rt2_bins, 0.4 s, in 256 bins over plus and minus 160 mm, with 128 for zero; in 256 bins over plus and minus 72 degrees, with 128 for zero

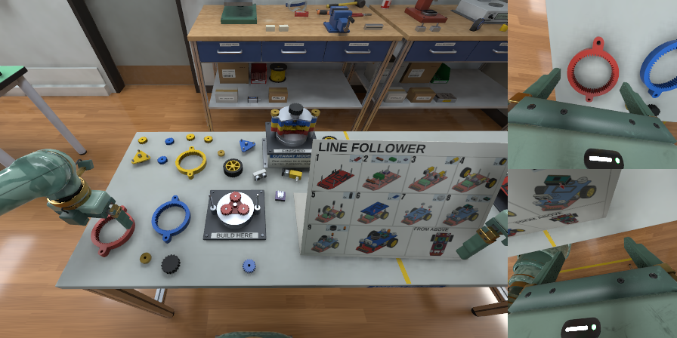R 298 -496 115, -11 0 -99, 1 -100 0, 110. L 396 387 50, 1 0 -100, -8 -100 0, 110. Base. Head 0 50. Camera 144 0 567, 64 0 -77, 0 -100 0

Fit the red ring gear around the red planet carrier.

0 128 128 128 128 128 128 0 127 128 124 128 128 129 0 128 128 128 128 128
